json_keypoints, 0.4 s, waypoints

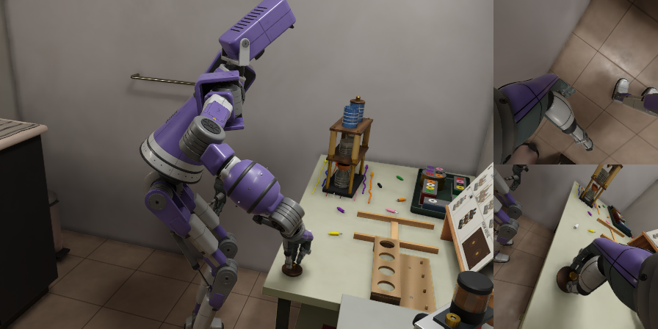R 273 -527 796, 0 0 -100, 55 83 0, 26, tips 15 26 125, 24 68 125, 6 67 125, -10 40 66. L 17 365 485, -53 -61 -59, -30 -52 80, 96, tips 15 12 123, 21 -106 124, 4 -106 125, -13 -107 122. Base. Camera 71 -1608 1512, 5 93 -37, 100 -3 5
{"right": {"points": [272.6, -526.3, 915.7, 260.0, -545.9, 795.7, 285.5, -507.3, 795.7], "thumb": [15.2, 26.0, 124.5], "index": [23.9, 67.9, 125.1], "middle": [6.4, 66.7, 125.2], "ring": [-9.9, 40.1, 65.7]}, "left": {"points": [80.8, 438.0, 556.3, -0.3, 335.3, 531.3, 34.7, 395.6, 438.6], "thumb": [15.0, 12.0, 123.1], "index": [21.1, -105.7, 124.2], "middle": [4.0, -106.2, 125.3], "ring": [-12.5, -106.9, 121.5]}, "base": [0.0, 0.0, 0.000]}

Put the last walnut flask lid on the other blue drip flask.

{"right": {"points": [272.4, -526.2, 909.7, 263.6, -540.4, 789.7, 281.9, -512.8, 789.7], "thumb": [15.3, 32.2, 124.5], "index": [23.9, 61.5, 125.1], "middle": [6.4, 58.7, 125.2], "ring": [-9.9, 40.1, 65.8]}, "left": {"points": [80.7, 438.1, 556.2, -0.4, 335.4, 531.3, 34.6, 395.6, 438.6]}, "base": [0.1, 0.0, 0.000]}
